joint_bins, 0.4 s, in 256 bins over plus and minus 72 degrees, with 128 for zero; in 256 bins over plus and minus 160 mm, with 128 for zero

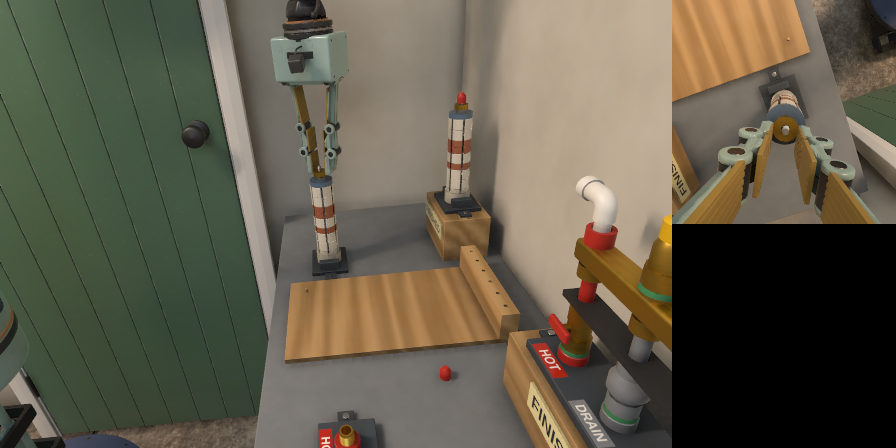R joints -21 42 108 1 30 138, 721 265 242, -1 0 -100, -89 46 1, 26. Torso joints 220. Base. Camera 737 -580 534, 0 89 -46, 100 -5 -9

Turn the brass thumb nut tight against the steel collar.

128 128 128 128 128 175 20 128 128 128 128
